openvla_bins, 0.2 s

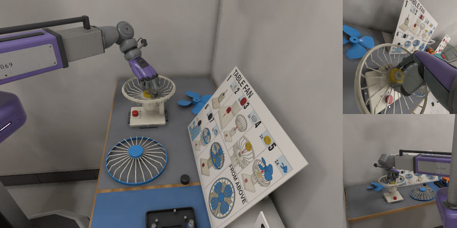R -84 -90 881, -1 79 61, 74 42 -53, 37, tips 11 20 122, 25 72 123, 6 73 123, -8 29 68, -17 30 59. Camera 596, 1 -79 -61

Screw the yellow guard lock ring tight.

128 128 128 128 135 133 62 129 128 128 128 128 128 128 128 128 128 128 127 128 129 127
